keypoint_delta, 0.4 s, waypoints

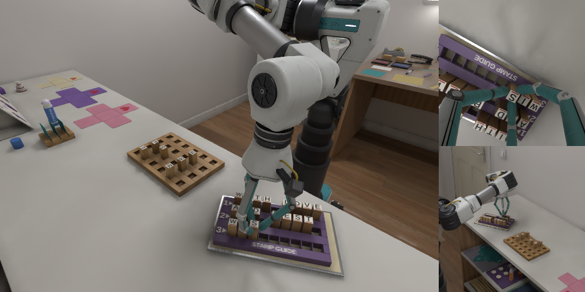R 74 416 333, -5 100 -1, -97 -4 22, 16, tips 0 -12 199, 14 8 199, -13 7 200. Base. Camera 477, 0 56 83, 100 0 0

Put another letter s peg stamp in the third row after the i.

R500506500495500500504501498t500499500i501500500m499500500 B500500500
